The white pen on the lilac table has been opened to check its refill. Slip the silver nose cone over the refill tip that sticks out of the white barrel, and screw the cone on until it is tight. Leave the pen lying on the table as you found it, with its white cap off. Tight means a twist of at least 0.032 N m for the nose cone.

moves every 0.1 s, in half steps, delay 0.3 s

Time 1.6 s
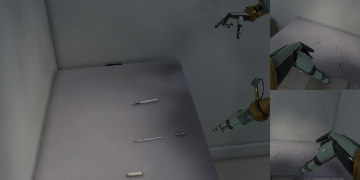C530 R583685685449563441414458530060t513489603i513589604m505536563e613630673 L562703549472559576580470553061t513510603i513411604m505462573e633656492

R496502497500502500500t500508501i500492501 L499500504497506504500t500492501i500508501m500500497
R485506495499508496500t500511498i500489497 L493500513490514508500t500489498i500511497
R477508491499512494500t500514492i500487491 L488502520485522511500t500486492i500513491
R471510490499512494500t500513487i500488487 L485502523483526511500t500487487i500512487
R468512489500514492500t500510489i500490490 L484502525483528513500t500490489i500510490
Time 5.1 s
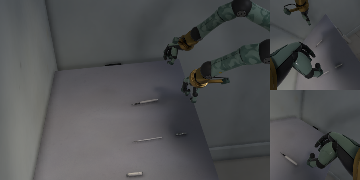C530 R517708668454588486468498595012t514522591i514557591m505536562e588639631 L535708595480598502538510408012t514478590i514443592m505463562e593642545

R486506491499508496500e484524517 L495502515490518510500
R491502494e488520516 L498502510492512507500
R498500498500502500500e492514509
Re495510505
hold
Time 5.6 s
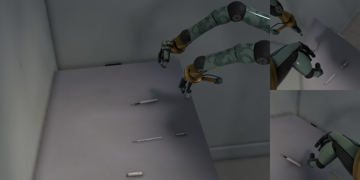C530 R511710666458590490477500597012t514522591i514557591m505536562e584644634 L531709601470595495518501402012t514478590i514443592m505463562e591646553

L505498497500500500500
hold
R505500497
R507498497
R509498498
